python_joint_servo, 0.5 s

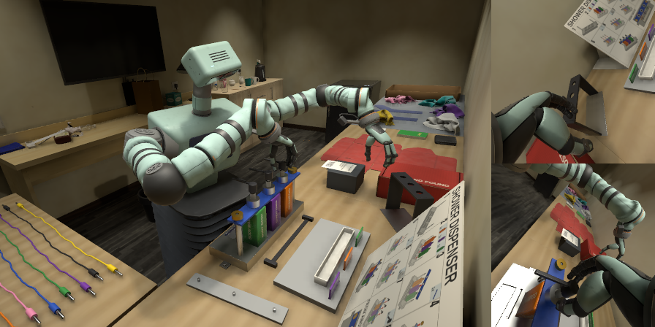R joints 99 38 -51 114 113 -88 43, 406 70 193, 0 0 -100, 17 99 0, 36, tips 13 15 104, 20 63 105, 5 63 105. L joints 80 93 -52 109 102 -76 59, 566 334 172, 1 0 -100, -100 9 -1, 48, tips 13 -9 105, 20 -69 105, 6 -70 105. Torso joints 146. Base. Camera 943 -502 544, -72 57 -40, 64 76 -6
right.servo_j([1.724, 0.668, -0.897, 1.990, 1.977, -1.530, 0.746])
right.gripper.move(0.036)
right.move_thumb(0.013, 0.015, 0.104)
right.move_index(0.020, 0.063, 0.105)
right.move_middle(0.005, 0.063, 0.105)
left.servo_j([1.399, 1.620, -0.908, 1.909, 1.786, -1.331, 1.028])
left.gripper.move(0.048)
left.move_thumb(0.013, -0.009, 0.105)
left.move_index(0.020, -0.069, 0.105)
left.move_middle(0.006, -0.070, 0.105)
torso.move(0.146)
base.move(0.000, 0.000, 0.000)

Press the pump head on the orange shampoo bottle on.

right.servo_j([1.795, 0.689, -0.885, 1.971, 2.036, -1.544, 0.797])
right.move_thumb(0.012, 0.015, 0.104)
right.move_middle(0.006, 0.064, 0.105)
left.move_middle(0.006, -0.071, 0.105)
